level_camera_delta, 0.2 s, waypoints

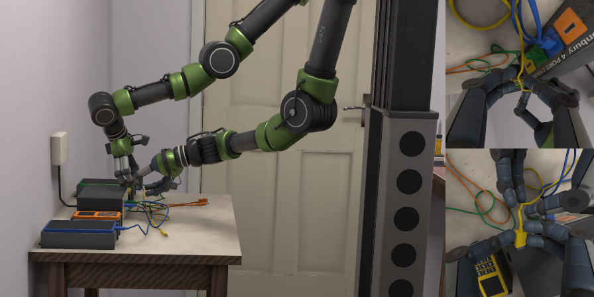R -240 446 1886, 29 95 -14, -19 -9 -98, 11, tips 0 -14 129, 12 12 130, -12 15 131. L -202 447 1868, -58 69 43, -80 -38 -47, 11, tips 0 15 145, 12 -13 147, -12 -14 147. Base. Camera 1347, 1 17 98, 100 -3 0

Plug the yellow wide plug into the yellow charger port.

R500500500500500500489t500503498i500499499m500496499 L506494495500500500506t500503500i500497500m500497500
